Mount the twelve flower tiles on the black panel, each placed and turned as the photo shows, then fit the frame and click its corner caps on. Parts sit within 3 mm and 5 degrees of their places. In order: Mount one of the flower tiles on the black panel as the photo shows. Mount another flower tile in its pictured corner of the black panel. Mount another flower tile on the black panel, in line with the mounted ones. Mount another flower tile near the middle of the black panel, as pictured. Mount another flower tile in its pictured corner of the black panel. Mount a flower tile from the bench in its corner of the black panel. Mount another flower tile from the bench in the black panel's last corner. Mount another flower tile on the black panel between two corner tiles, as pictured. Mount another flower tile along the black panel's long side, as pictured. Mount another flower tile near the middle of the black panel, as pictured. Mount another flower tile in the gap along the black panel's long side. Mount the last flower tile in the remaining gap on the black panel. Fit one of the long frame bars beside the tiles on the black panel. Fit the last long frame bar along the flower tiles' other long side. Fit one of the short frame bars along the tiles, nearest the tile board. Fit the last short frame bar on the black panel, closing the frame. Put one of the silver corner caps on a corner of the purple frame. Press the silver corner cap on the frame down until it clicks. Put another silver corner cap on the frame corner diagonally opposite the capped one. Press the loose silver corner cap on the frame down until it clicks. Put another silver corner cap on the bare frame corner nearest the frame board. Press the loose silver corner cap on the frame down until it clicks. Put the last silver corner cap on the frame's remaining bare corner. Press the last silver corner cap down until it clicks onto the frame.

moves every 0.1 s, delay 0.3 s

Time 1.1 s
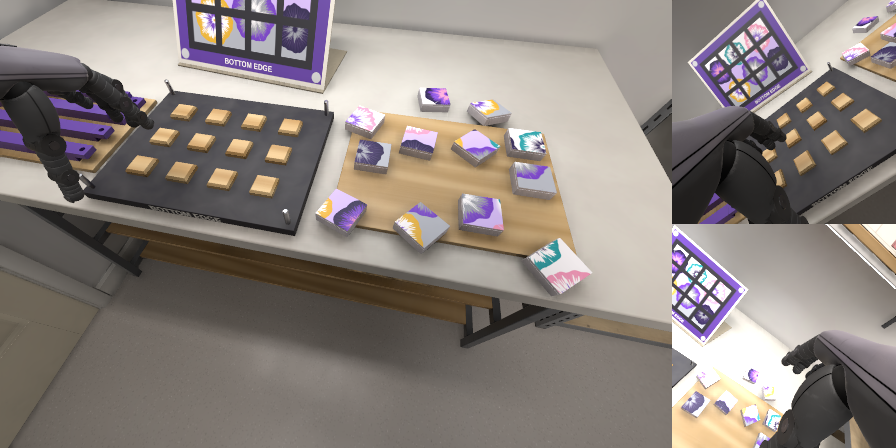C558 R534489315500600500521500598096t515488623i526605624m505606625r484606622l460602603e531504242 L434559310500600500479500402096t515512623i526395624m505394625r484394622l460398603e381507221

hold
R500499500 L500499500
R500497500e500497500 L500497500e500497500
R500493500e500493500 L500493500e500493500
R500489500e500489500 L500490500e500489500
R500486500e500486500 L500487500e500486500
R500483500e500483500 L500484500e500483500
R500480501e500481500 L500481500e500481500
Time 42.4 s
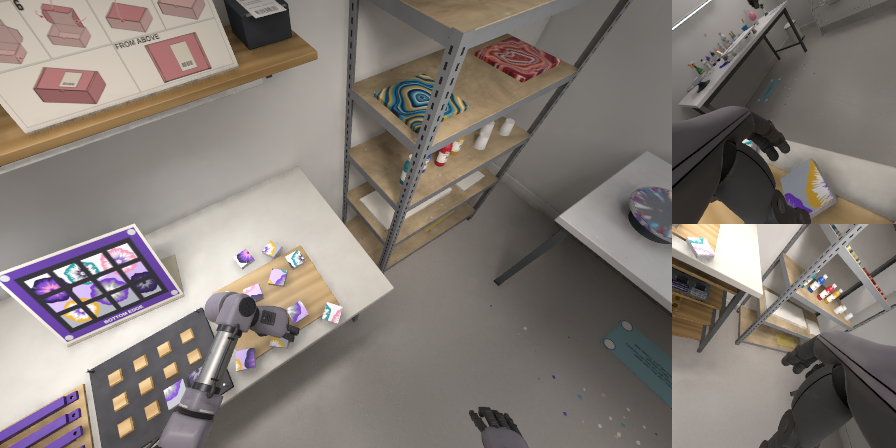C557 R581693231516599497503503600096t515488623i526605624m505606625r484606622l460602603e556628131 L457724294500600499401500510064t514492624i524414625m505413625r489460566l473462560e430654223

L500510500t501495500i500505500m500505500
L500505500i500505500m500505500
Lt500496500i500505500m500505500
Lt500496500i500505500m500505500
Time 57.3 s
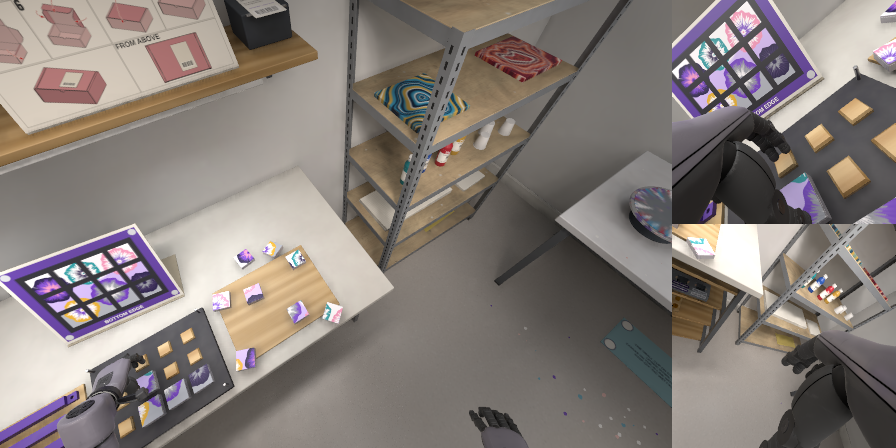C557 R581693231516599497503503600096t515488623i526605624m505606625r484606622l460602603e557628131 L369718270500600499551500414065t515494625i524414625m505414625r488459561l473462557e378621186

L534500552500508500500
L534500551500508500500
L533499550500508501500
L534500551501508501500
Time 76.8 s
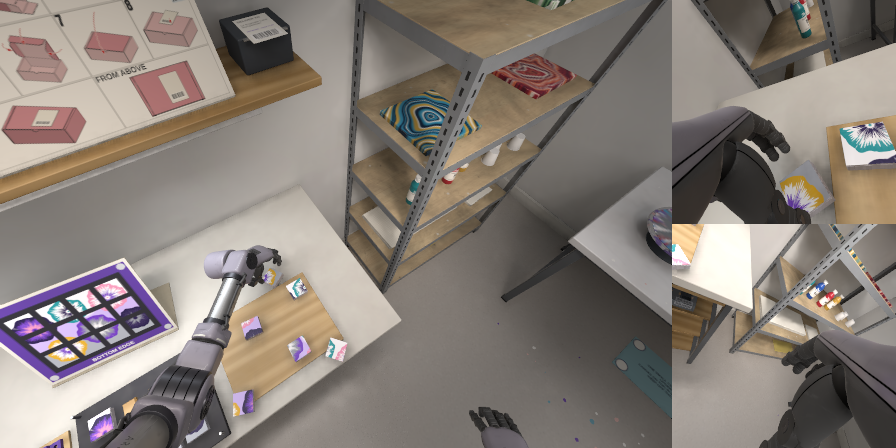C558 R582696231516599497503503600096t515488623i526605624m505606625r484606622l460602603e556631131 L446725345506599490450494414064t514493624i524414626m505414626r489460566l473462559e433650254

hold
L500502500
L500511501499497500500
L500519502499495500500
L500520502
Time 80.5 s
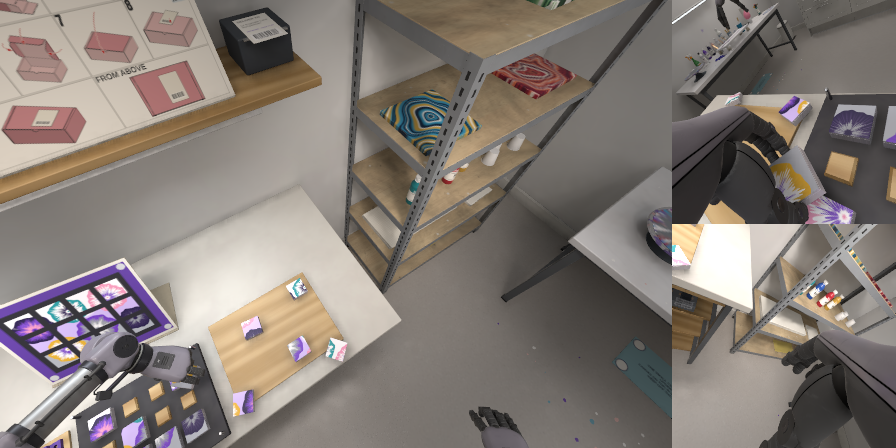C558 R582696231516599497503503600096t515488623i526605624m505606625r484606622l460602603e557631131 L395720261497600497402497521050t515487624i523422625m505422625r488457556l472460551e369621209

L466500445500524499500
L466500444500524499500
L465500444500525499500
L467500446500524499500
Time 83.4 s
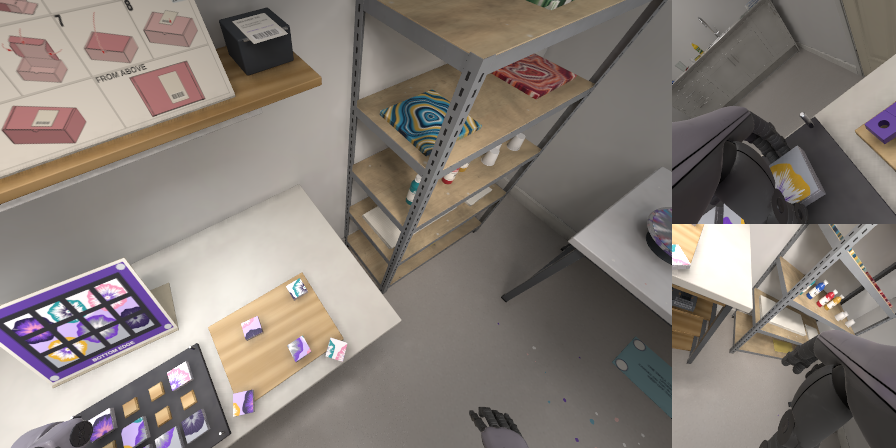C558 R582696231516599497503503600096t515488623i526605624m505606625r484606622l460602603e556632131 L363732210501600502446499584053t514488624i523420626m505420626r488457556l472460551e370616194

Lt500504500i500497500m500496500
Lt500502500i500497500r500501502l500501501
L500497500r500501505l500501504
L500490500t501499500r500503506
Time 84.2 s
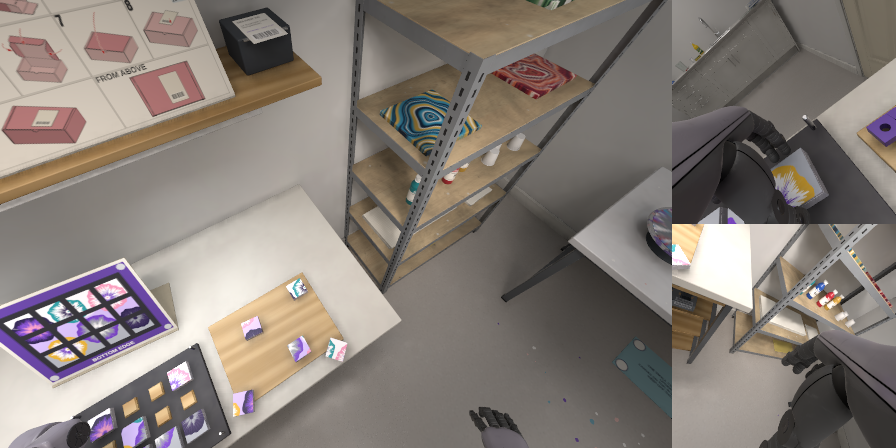C558 R582696231516599497503503600096t515488623i526605624m505606625r484606622l460602603e556631131 L363729210501600502446499584061t515491624i524416626m505415625r489460562l473461555e366611195

L529490537500483500500
L535497545500480500500l500500501
L538499549500478499500
L540500551500477499500
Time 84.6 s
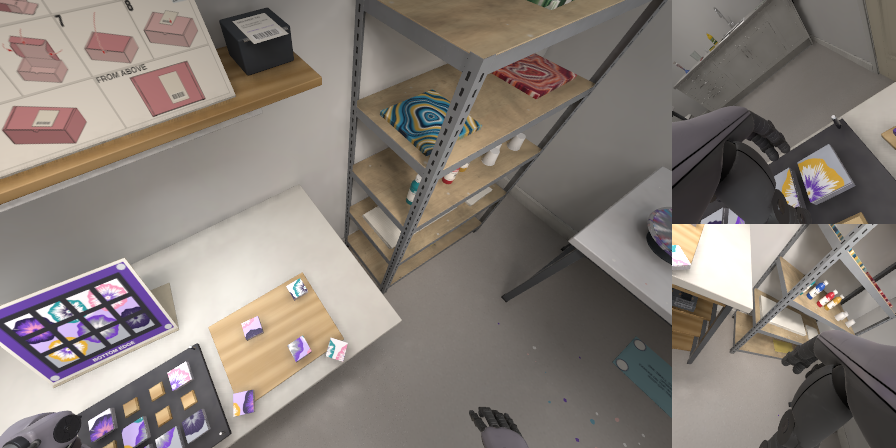C558 R582696231516599497503503600096t515488623i526605624m505606625r484606622l460602603e556631131 L371721220501600502433499575064t515492624i524414626m505413625r489460566l473463559e360601203

L539500551500477500500
L539500551500477500500
L539500550500477500500
L538501549500477500500
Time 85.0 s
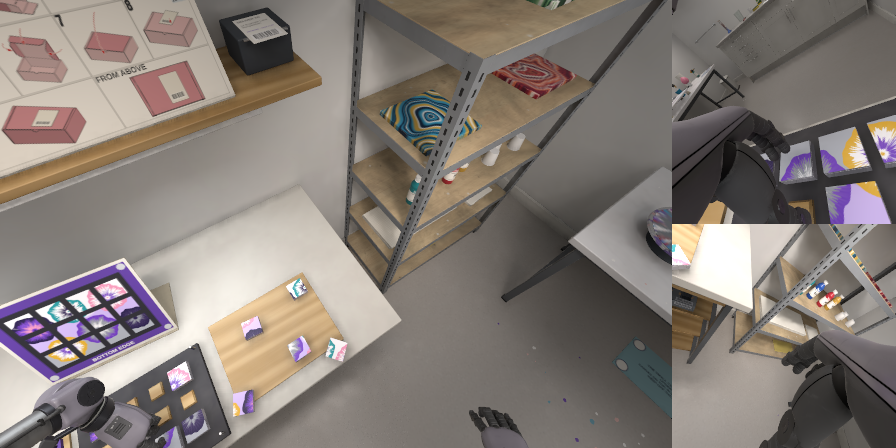C558 R582696231516599497503503600096t515488623i526605624m505606625r484606622l460602603e556632131 L387720241500600501413499549064t515493624i524414626m505413625r489460566l473462560e363610205

L539501551500477500500
L540500551500477500500
L539500549501477500500
L539500550501477500500
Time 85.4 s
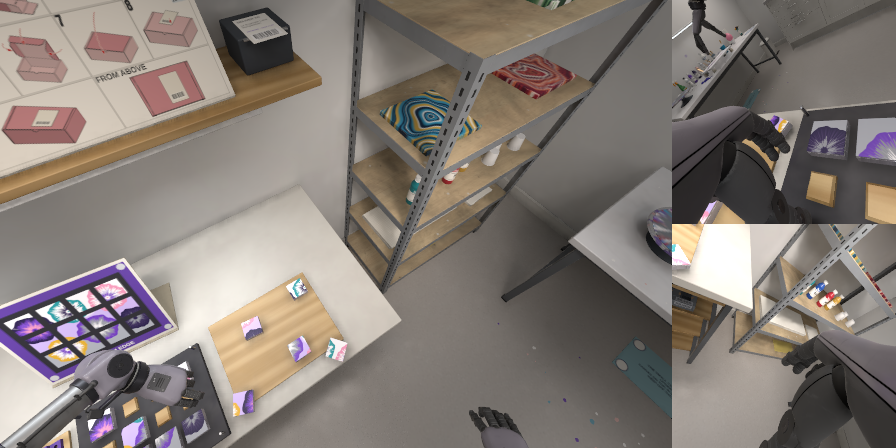C558 R582696231516599497503503600096t515488623i526605624m505606625r484606622l460602603e556632131 L404721263500600500402500517064t515493624i524414626m505413625r489460566l473462560e372624206

L539500550500477500500
L538500550500477500500
L536500547501479500500
L530500538501483500500
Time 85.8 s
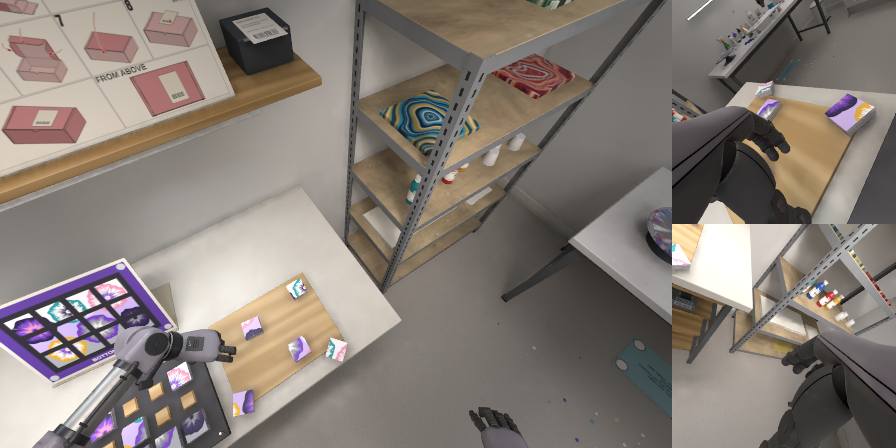C558 R582696231516599497503503600096t515488623i526605624m505606625r484606622l460602603e556632131 L421720284500600500401500484064t515493624i524414626m505413625r489460566l473462560e387640210

L522503528500487500500
L512507516500492500500
L505510506
L501510501
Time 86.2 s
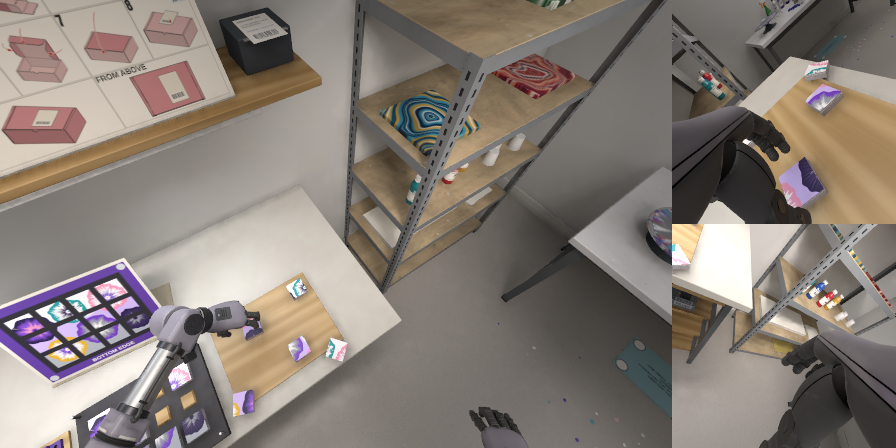C558 R582696231516599497503503600096t515488623i526605624m505606625r484606622l460602603e556632131 L434721301500600500409500459064t515493624i524414626m505413625r489460566l473462560e404650216

L500507500
L500504500
hold
hold
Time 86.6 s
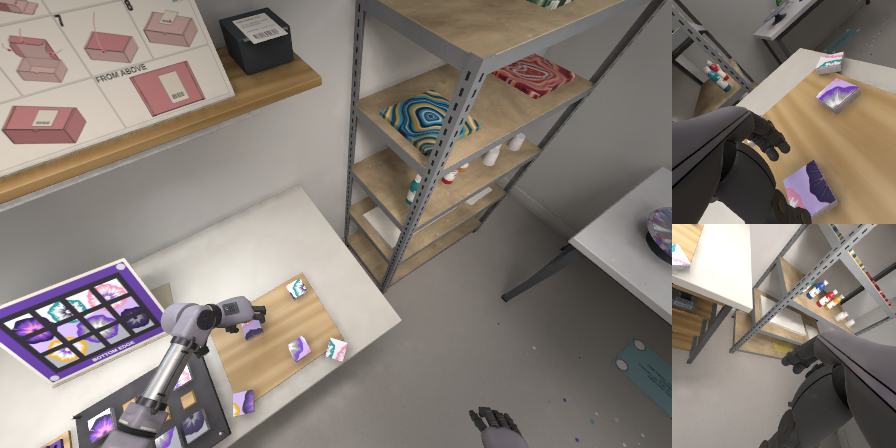C558 R582696231516599497503503600096t515488623i526605624m505606625r484606622l460602603e556632131 L435724302500600500410500457064t515493624i524414626m505413625r489460566l473462560e408652218

hold
L499510499
L500520499500501500500
L500522500
L500517501t500498500i500501500m500502500
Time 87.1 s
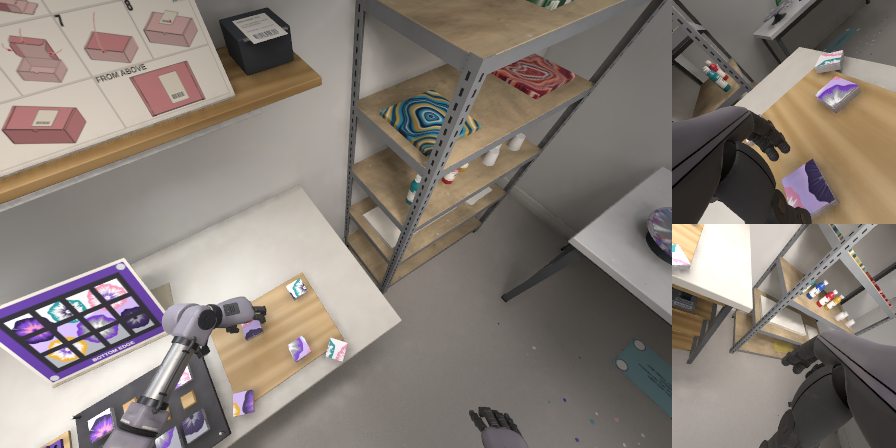C558 R582696231516599497503503600096t515488623i526605624m505606625r484606622l460602603e556631131 L435725302500600500410500457064t515493624i524414626m505413625r489460566l473462560e408652218

L500512500t500495500i500505500m500505500
L501509500i499508500m500505500
L500504500t500495500i500504500m500505500
Lt500496500i500505500m500505500
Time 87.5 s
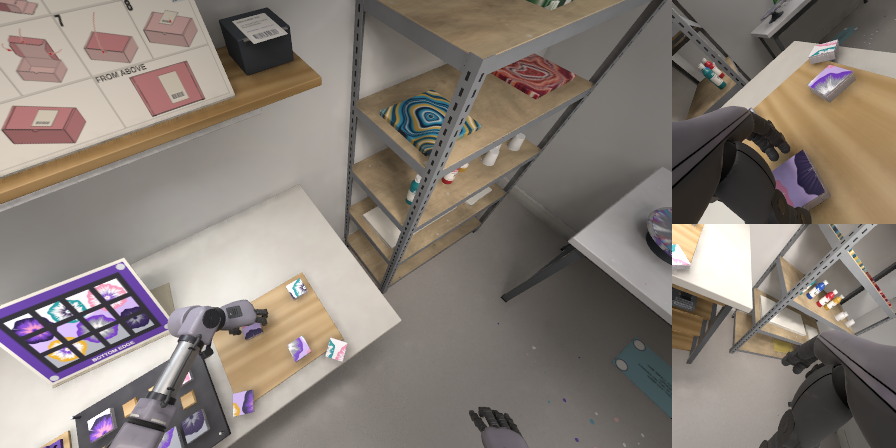C558 R582696231516599497503503600096t515488623i526605624m505606625r484606622l460602603e556632131 L435733302500600500409500458063t515492624i524414626m505414625r489460566l473462560e412653221

Lt499500500i500501500m500501500
Lt500488499i499507499m500505499r500500499l500500499
Lt502474495i499513498m500511497r500500497l500500497
Lt503467492i499516497m500515496
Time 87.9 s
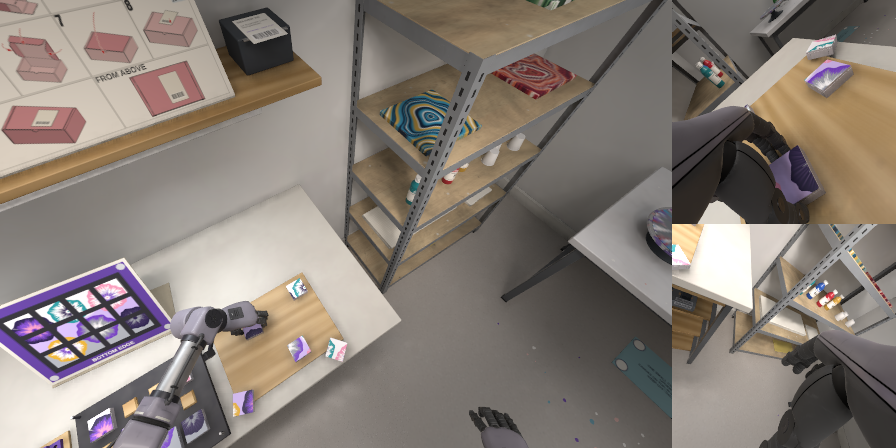C558 R582696231516599497503503600096t515488623i526605624m505606625r484606622l460602603e556631131 L435735302500600500410500457053t515488624i523420626m505420626r489460566l473462560e412654221

L500499500t503472494i499514498m500513497r500500497
L500493500t503474495i499516498m500514497r500500497l500500498
L500485500t502477496i499514498m500513497l500500498
L498475498t502480497i499512499m500510498r500500497l500500498
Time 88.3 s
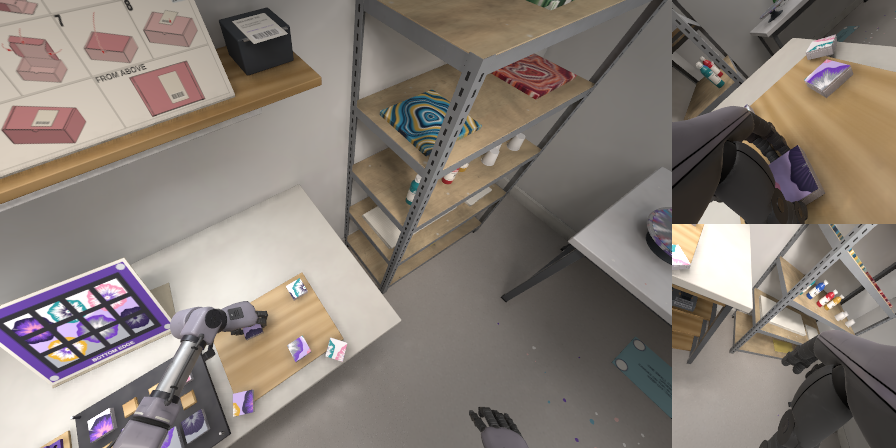C558 R582696231516599497503503600096t515488623i526605624m505606625r484606622l460602603e556631131 L435735302500600500410500457049t515485624i523421625m505421625r489460563l473462557e412654221

L495470493500499500500t502483498i499510499m500508499r500499497l500500498
L486473481t502486498i499508499m500507499l500499498
L477482470500498500500t502487499m500506499r500499497l500499498
L469491459500497500500t501488499i499507499r500499498l500499498
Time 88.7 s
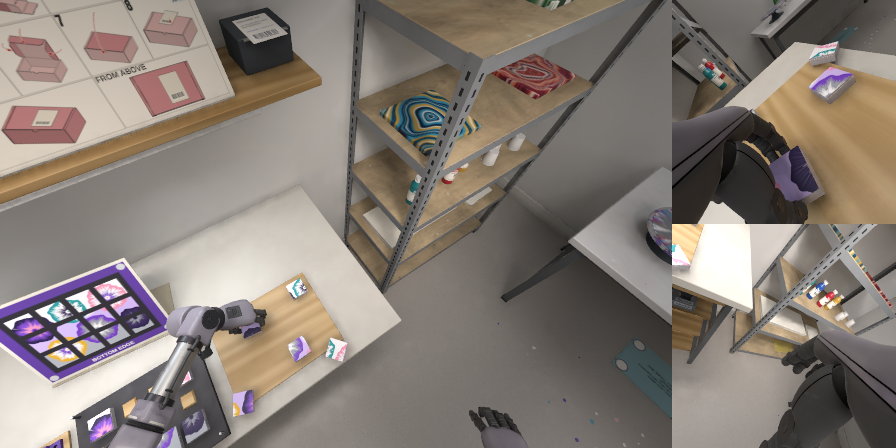C558 R582696231516599497503503600096t515488623i526605624m505606625r484606622l460602603e557631131 L435727302500600500410500457050t515486624i523422626m505421625r489460560l473462555e407652217

L464497452500496499500l500499498
L462500450500496499500t501485498i499508499r500499499
L461500450500496500500t501484498m500507499r500499499l500499499
L462501450500496500500l500499499
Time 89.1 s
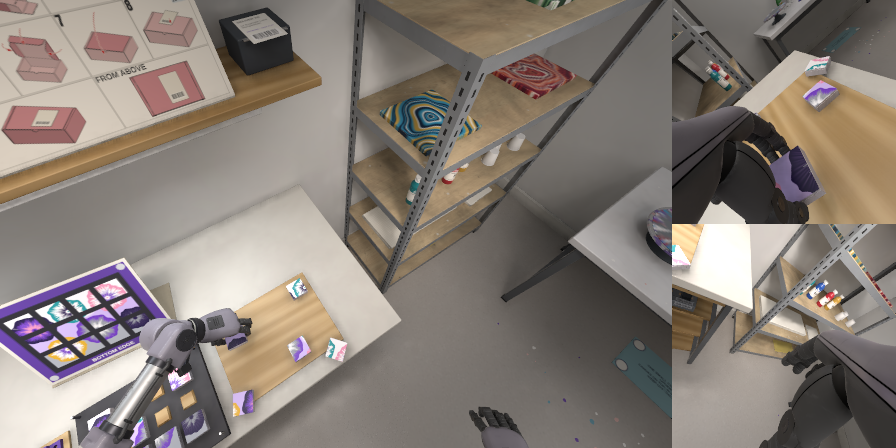C558 R582696231516599497503503600096t515488623i526605624m505606625r484606622l460602603e557631131 L424720288499600500411500454050t515487625i523422626m505421625r488458557l473461552e388639203

L463501451500496500500t502484498
L467502457500497500500m500507498
L474504467500498500500
L485510480499498500500
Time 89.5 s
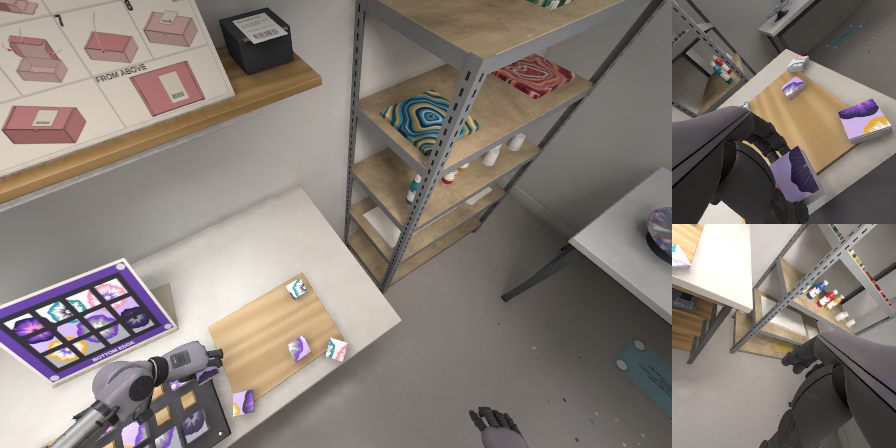C558 R582696231515599497503503600096t515488623i526605624m505606625r484606622l460602603e557631131 L408720266500600500414500449050t515487625i523422626m505421626r488457556l472460551e369617196

L492515490
L498515497
L500512500
L500507500
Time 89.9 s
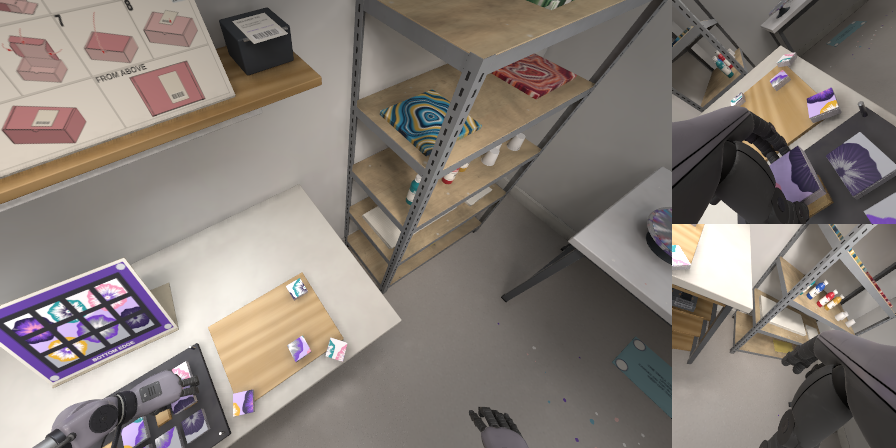C558 R582696231516599497503503600096t515488623i526605624m505606625r484606622l460602603e556632131 L398723254500600500416500446050t516487625i523422626m505422625r488457556l472460551e366611195

hold
hold
hold
hold
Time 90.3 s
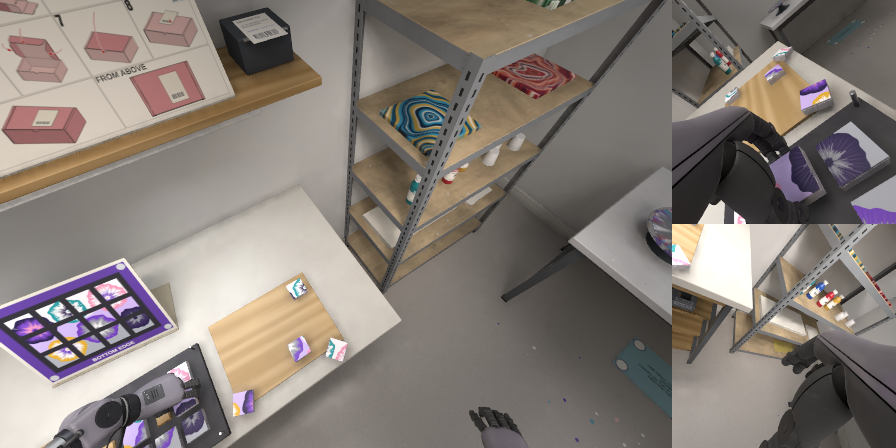C558 R582696231516599497503503600096t515488623i526605624m505606625r484606622l460602603e556632131 L398728254500600500416500446050t516487625i523422626m505422625r488457556l472460551e369615194

L500501501500500499500
L500503501499500499500
L500505501
L500506499
L500506500t500483498
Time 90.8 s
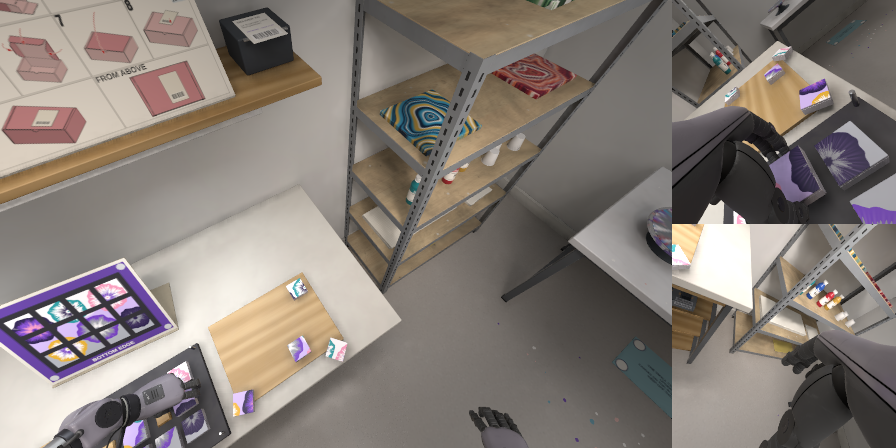C558 R582696231516599497503503600096t515488623i526605624m505606625r484606622l460602603e556632131 L398728254500600500416500446050t516487625i523422626m505422625r488457556l472460551e369616195

L500506500
L500506500
L500505500t501486498i500507499m500506499
L500504501t501494500i500503500m500503500
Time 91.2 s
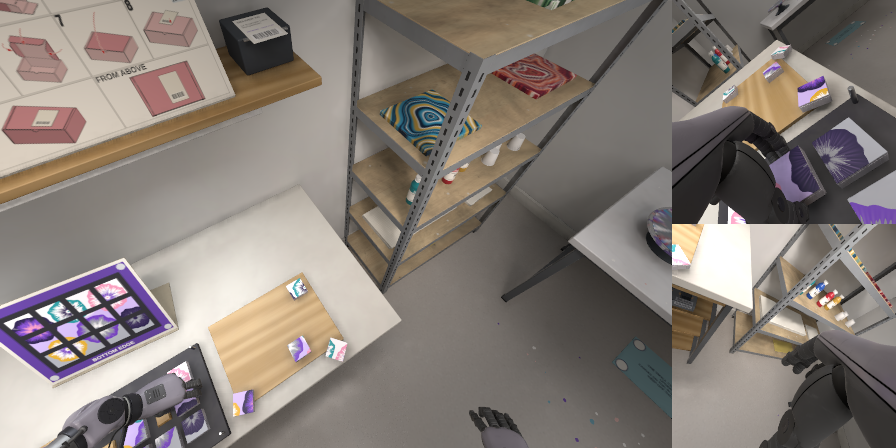C558 R582696231516599497503503600096t515488623i526605624m505606625r484606622l460602603e556632131 L398730254501600499416500446050t515487625i523422626m505422625r488457556l472460551e371619194

Lt501500500i500499500m500500501
L500501500t500501500m500499500
Li500499500
Lt500501500i500499500m500499499
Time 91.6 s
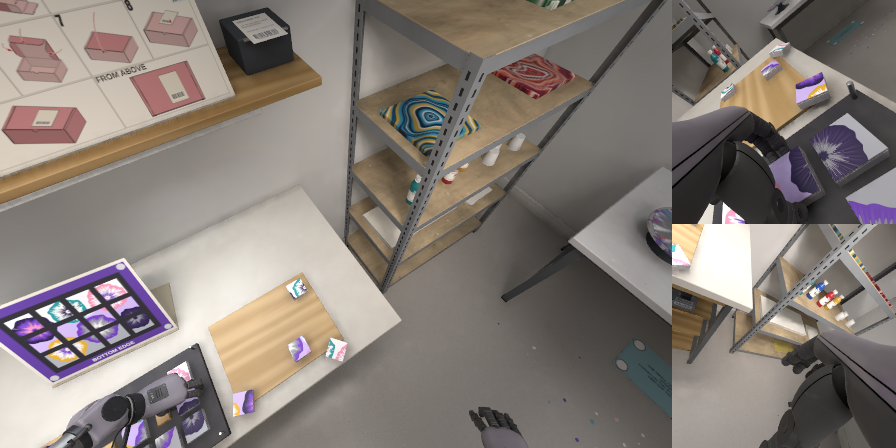C558 R582696231516599497503503600096t515488623i526605624m505606625r484606622l460602603e556632131 L398732254501600499416500446051t515487625i523421626m505421626r488457556l472460551e373620194

Lt500502500i500498500m500498500
Lt500504500i500496500m500496500
Lt500503500
L500495500t500501500r500502505l500501504
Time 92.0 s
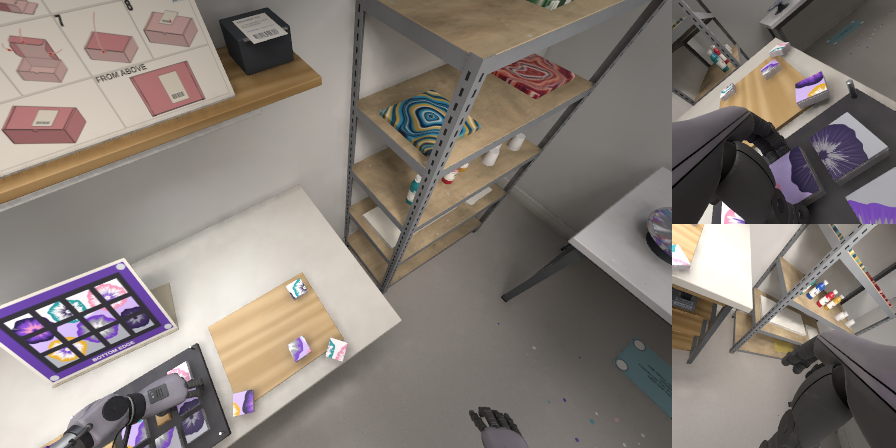C558 R582696231516599497503503600096t515488623i526605624m505606625r484606622l460602603e556631131 L398733254501600499416500446055t515489625i524419626m505419625r488457556l472460551e373621194

L500487500i500498500m500498500r500503506l501503505
L501479503t500501500i500497500m500497500r500502508l501502506
L505473507r500501506l500501505
L515477517l500500504
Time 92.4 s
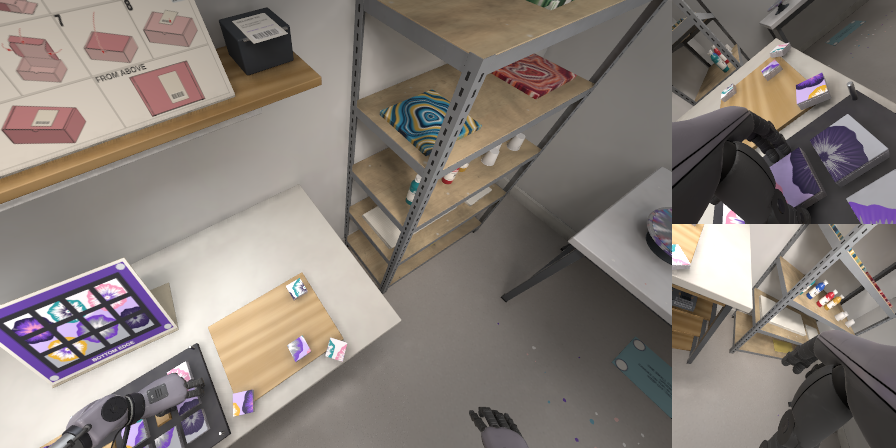C558 R582696231516599497503503600096t515488623i526605624m505606625r484606622l460602603e556631131 L398730254501600499416500446061t515492625i524416626m505416625r488459559l473461554e371618194

L526485529r500500502
L537493540
L541497547
L544499550
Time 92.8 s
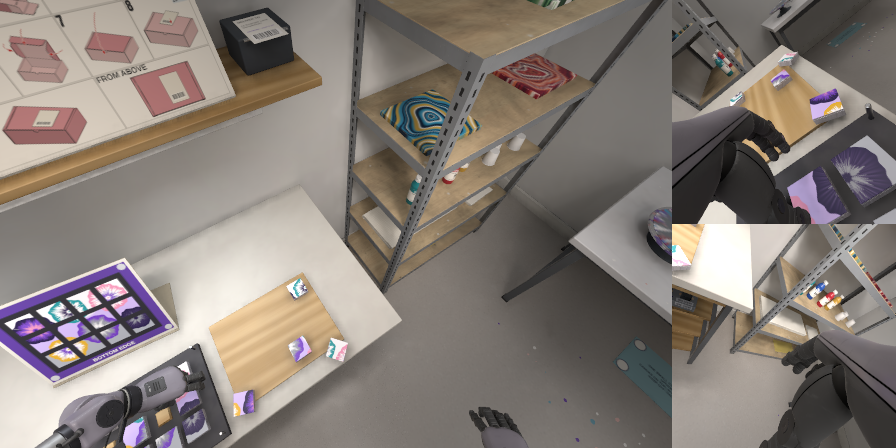C558 R582696231516599497503503600096t515488623i526605624m505606625r484606622l460602603e556632131 L404721261501600499416500446064t515493625i524414626m505413625r489460565l473462559e368615196

L544500550
L544500550
L544500551
L544500551501500500500
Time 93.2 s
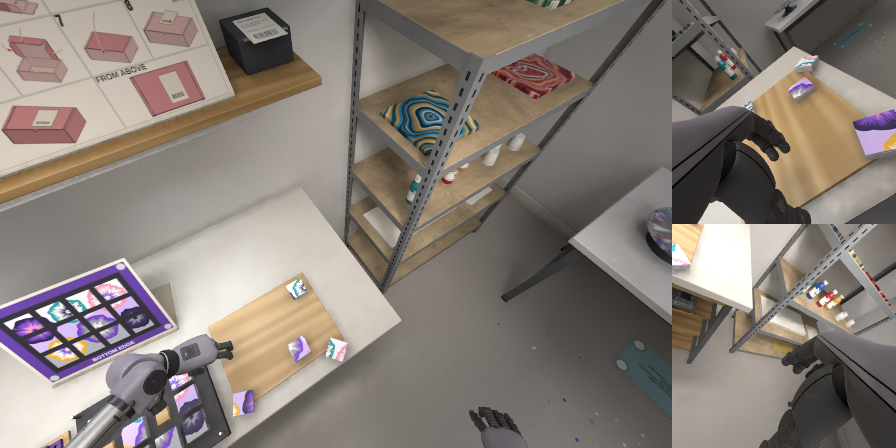C558 R582696231516599497503503600096t515488623i526605624m505606625r484606622l460602603e556632131 L422720281501600499416500446064t515493625i524414626m505413625r489460566l473462559e387637199

L543500549
L543499549
L545499551
L543499549501501501500
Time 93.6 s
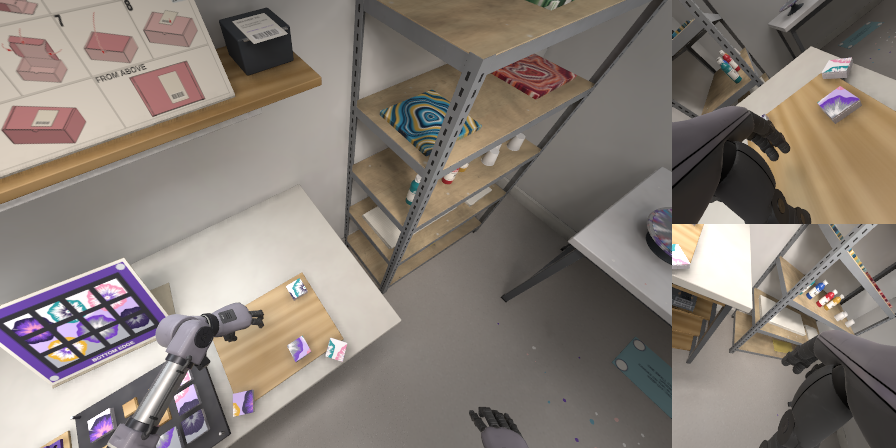C558 R582696231516599497503503600096t515488623i526605624m505606625r484606622l460602603e556632131 L440721302501600499416500446064t515493625i524414626m505413625r489460566l473462559e411653213

L543500549
L538500544
L530500535
L520504522
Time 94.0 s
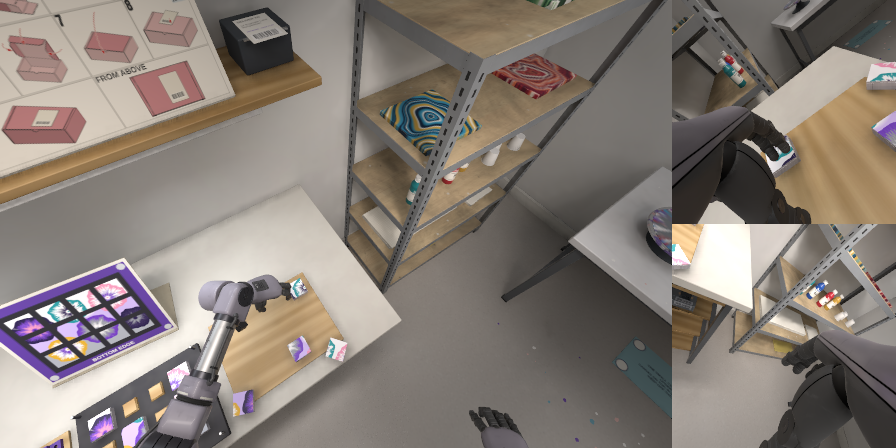C558 R582696231516599497503503600096t515488623i526605624m505606625r484606622l460602603e556632131 L459721323500600499415500447064t515493625i524414626m505413625r489460566l473462559e433656234

L511508512
L503511504
L500509501
L499506500
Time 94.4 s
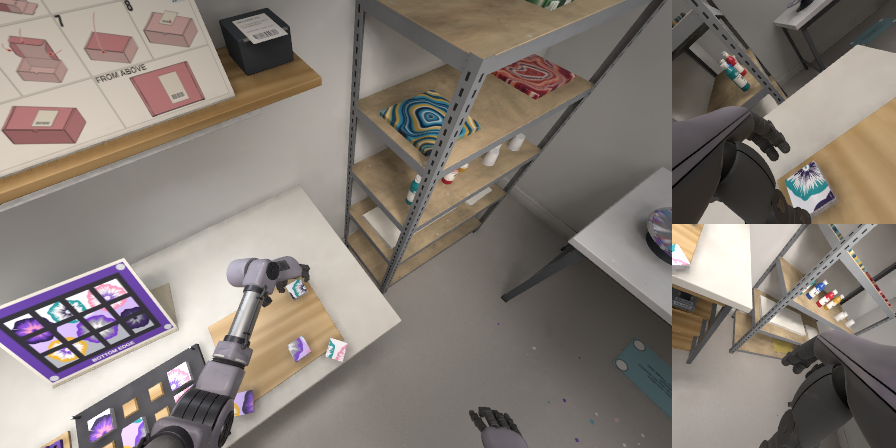C558 R582696231516599497503503600096t515488623i526605624m505606625r484606622l460602603e556632131 L469722334500600499415500447064t515493625i524414626m505413625r489460566l473462559e443654246

hold
hold
hold
L501510499
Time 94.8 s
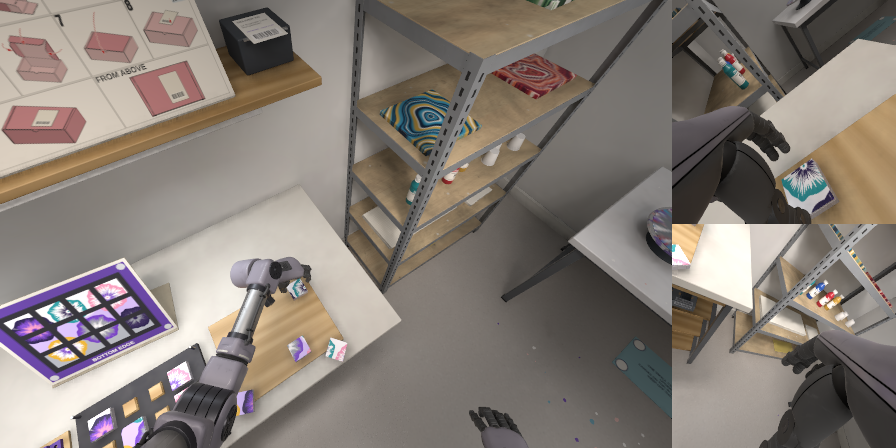C558 R582696231516599497503503600096t515488623i526605624m505606625r484606622l460602603e556631131 L468725334500600500415500447064t515493625i524414626m505413625r489460566l473462559e443653247

L501519499
L501521500
L500517501t500499500i500501500m500502500
L500512500t500496500i500504500m500505500
L500509499t500492500i499508500
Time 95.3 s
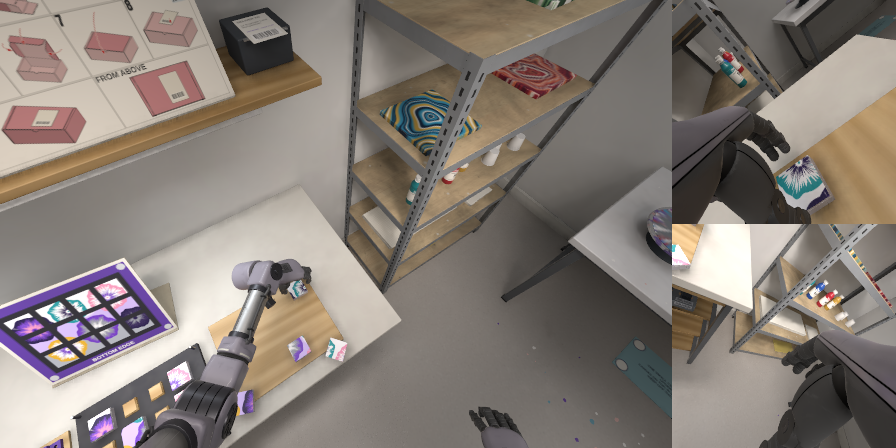C558 R582696231516599497503503600096t515488623i526605624m505606625r484606622l460602603e556631131 L469730334500600500415500447064t515493625i524414626m505413625r489460566l473462559e444652249

Lt500491500i500505500m500505500
Lt500497500i500504500m500505500
L500500500t500501500i500501500m500501500
Lt501489498i499507499m500506498r500500499l500500499
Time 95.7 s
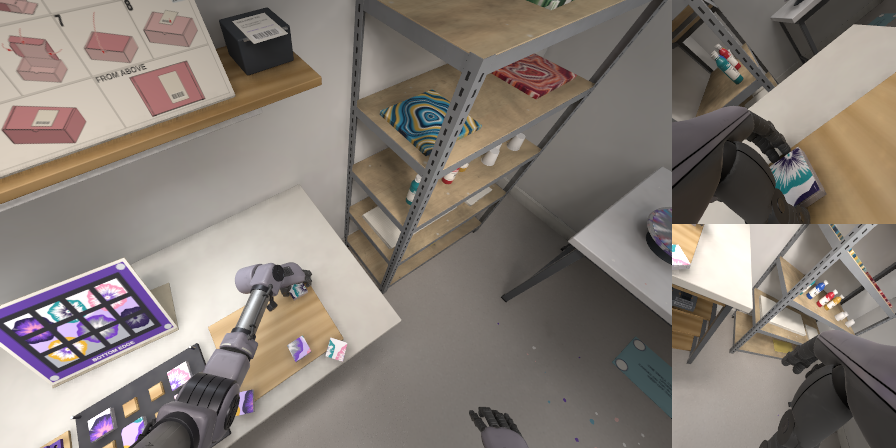C558 R582696231516599497503503600096t515488623i526605624m505606625r484606622l460602603e556631131 L469735334500600500415500447055t515488625i524419626m505418625r489460566l473462559e444651251

Lt502474495i499513498m500511497r500500497l500500497
Lt503465491i499517497m500515496
L500499500t502471494i499514498m500513497r500500497
L500493500i499516497m500514497r500500497l500500498
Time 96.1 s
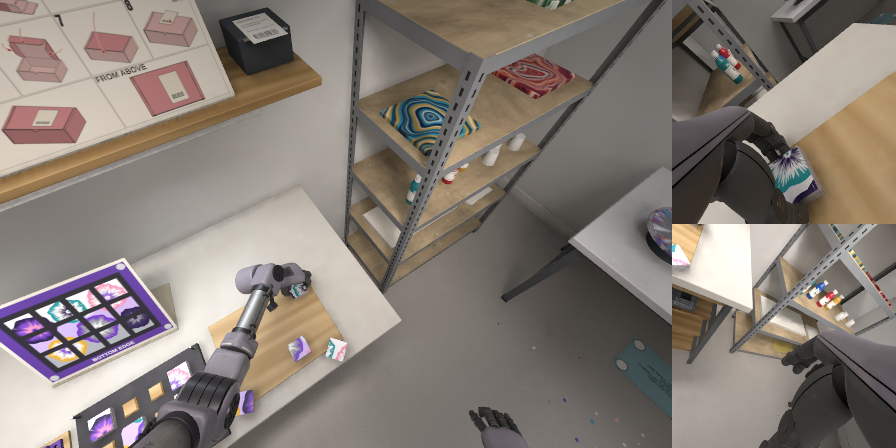C558 R582696231516599497503503600096t515488623i526605624m505606625r484606622l460602603e556631131 L469735334500600500415500447051t515486624i523421625m505420625r489460565l473462559e444651251

L499485500t503476495i499514498m500513497l500500498
L497475498t503479496i499512498m500511498r500500497l500500498
L492470494t503482497i499510499m500509499r500499497l500499498
L480474484t502484498i499509499m500508499l500499498
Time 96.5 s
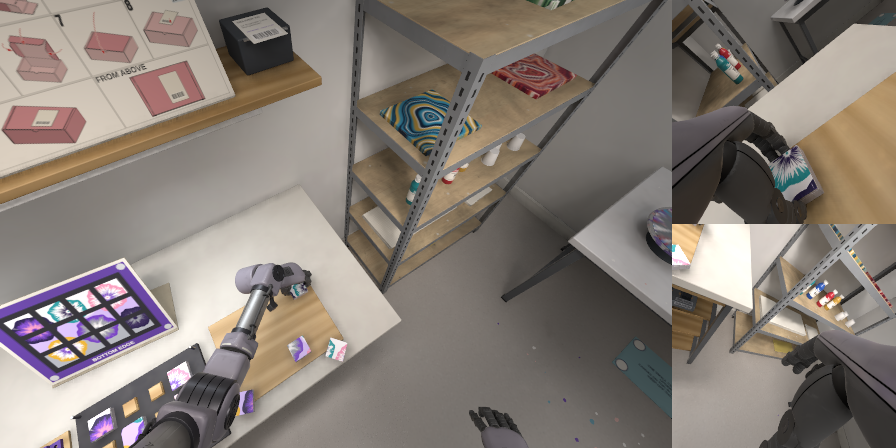C558 R582696231516599497503503600096t515488623i526605624m505606625r484606622l460602603e556631131 L469733334500600500415500447049t514485624i523421625m505421625r489460561l473462556e444652249

L468482475t501485498i499508499m500507499r500499498l500499498
L456491465t501486498r500499498l500499498
L448497460t501486498
L446500458r500499499
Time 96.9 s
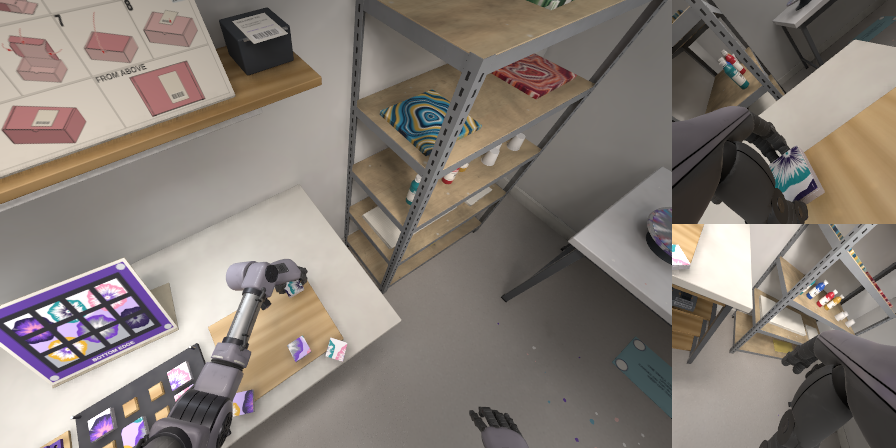C558 R582696231516599497503503600096t515488623i526605624m505606625r484606622l460602603e557631131 L463722330500600500416500446050t515486624i523421625m505421625r488459558l473461553e436656239

L444501457t501485498r500499499l500499499
L444501457t501484498
L444501457i499509499
L446500458
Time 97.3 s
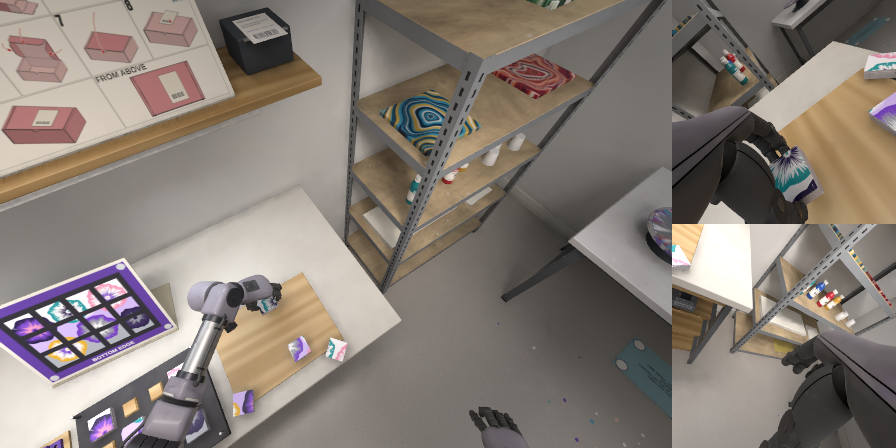C558 R582696231515599497503503600096t515488623i526605624m505606625r484606622l460602603e557631131 L442720313500600500416500447050t515486624i523421625m505421625r488458556l472461552e413654222

L447500458
L446500458
L446501458
L445501457
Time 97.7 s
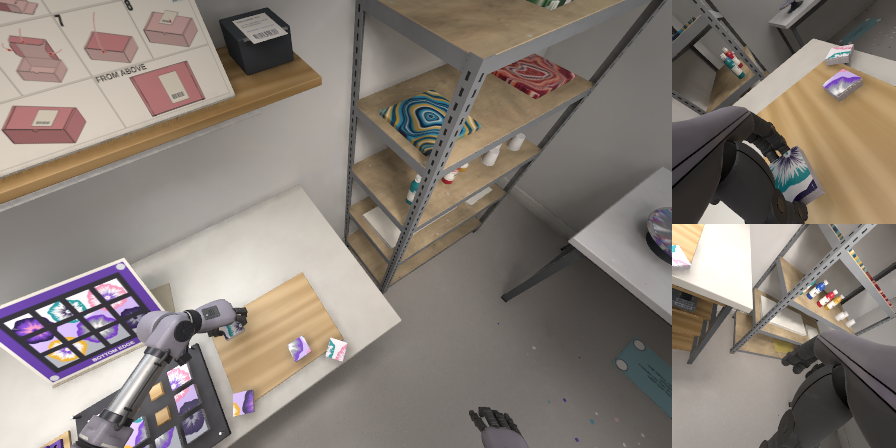C558 R582696231515599497503503600096t515488623i526605624m505606625r484606622l460602603e557631131 L418720295500600500415500447050t515486624i523421625m505421625r488457556l472460551e386638209

L447500458
L447500459
L448501460
L449500460
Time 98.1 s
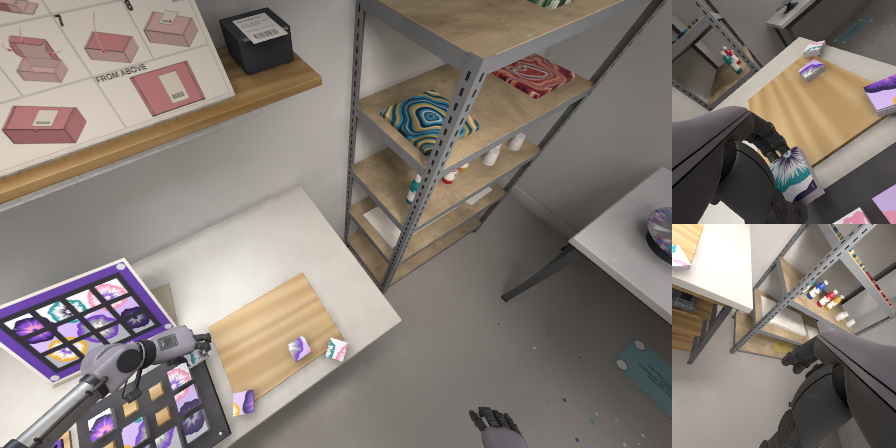C558 R582696231515599497503503600096t515488623i526605624m505606625r484606622l460602603e557631131 L395721277500600500415500447050t514486624i523421625m505421625r488457556l472460551e366615207

L451499460
L456501465500499499500
L464504472
L478510483
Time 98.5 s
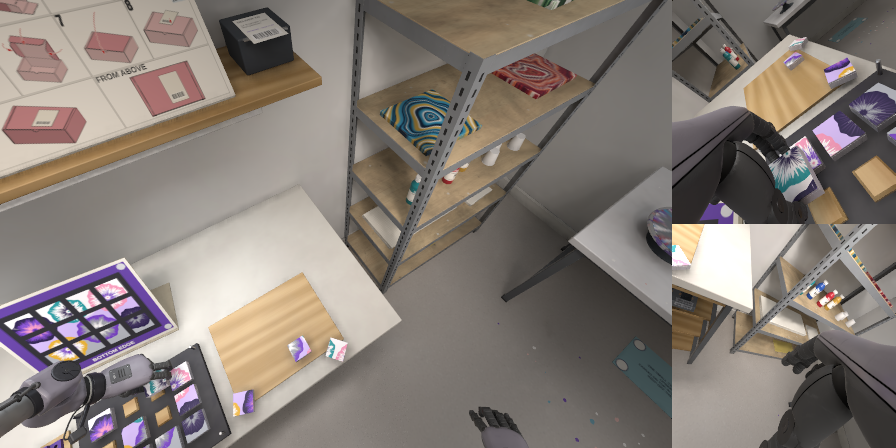C558 R582696231516599497503503600096t515488623i526605624m505606625r484606622l460602603e557631131 L373721260499600500416500446050t514486624i523421625m505421625r488457556l472460551e359601212

L489515491
L498516497
L500513499
hold
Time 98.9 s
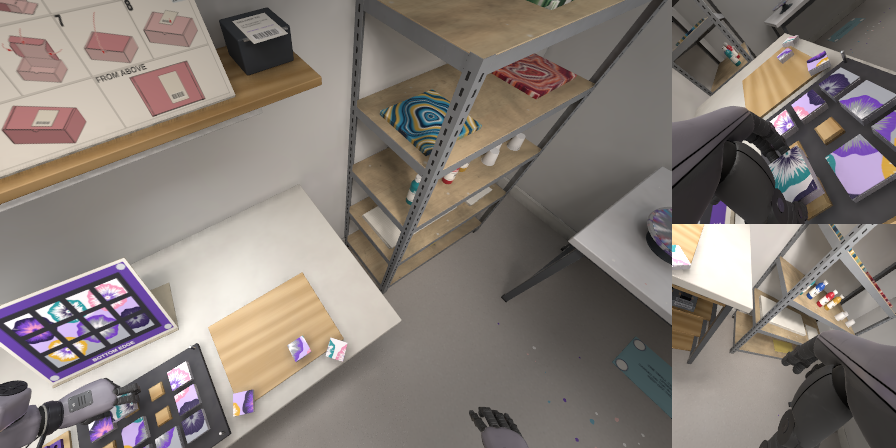C558 R582696231516599497503503600096t515488623i526605624m505606625r484606622l460602603e556631131 L359723250500600501416501446050t514486624i523421625m505421625r488457556l472460551e361606209

L500502500
hold
L500500500
hold
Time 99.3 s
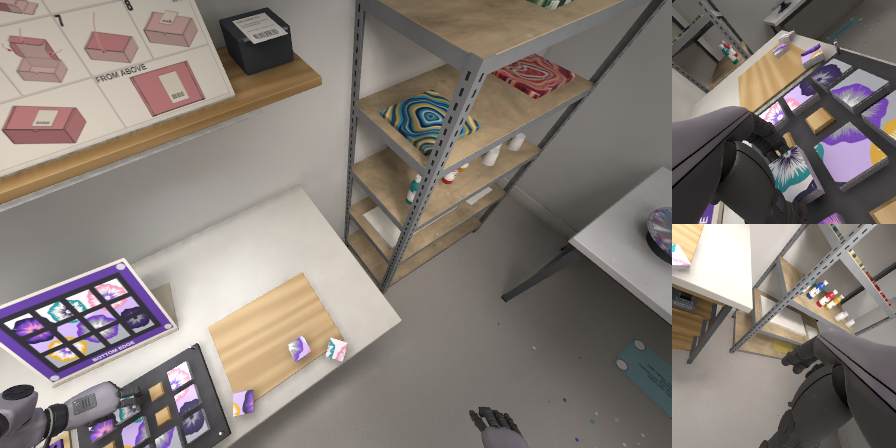C558 R582696231516599497503503600096t515488623i526605624m505606625r484606622l460602603e556632131 L359728250500600500416501446050t514486624i523421625m505421625r488457556l472460551e363610209

L500501500500500501500
L500503499501500501500
L500505499
L500506500
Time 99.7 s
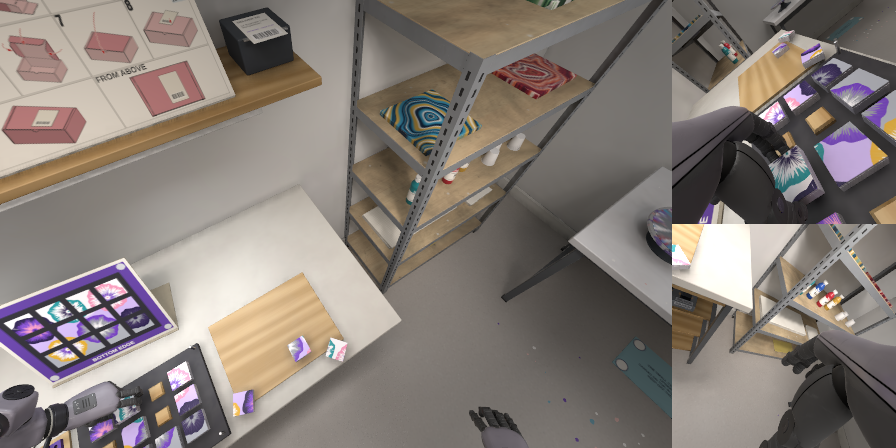C558 R582696231516599497503503600096t515488623i526605624m505606625r484606622l460602603e556632131 L359728250500600500416500446050t514486624i523421625m505421625r488457556l472460551e363610208

L500506500
L500506500
L500505499
L500505500t501488499i500506500m500506499
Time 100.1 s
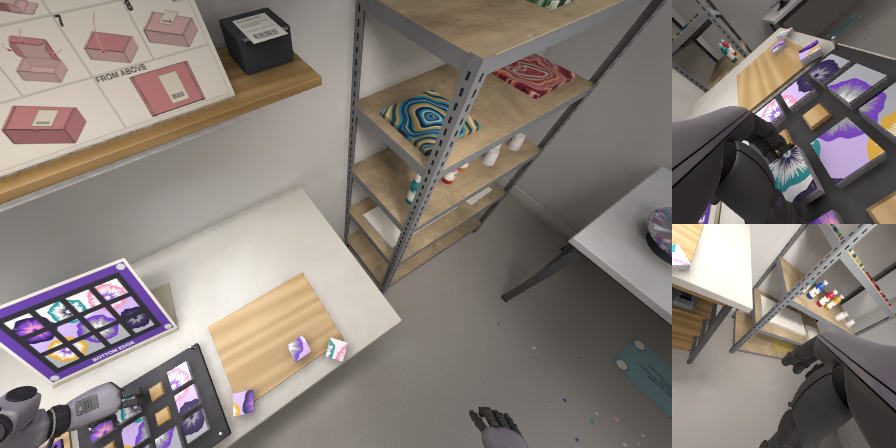C558 R582696231516599497503503600096t515488623i526605624m505606625r484606622l460602603e556632131 L359730249499600501416500446050t514486624i523421625m505421625r488457556l472460551e365613208

Lt500496500i500502500m500502500
L500502500t500501500i500499500m500499500
L500501500
Li500499500m500499500
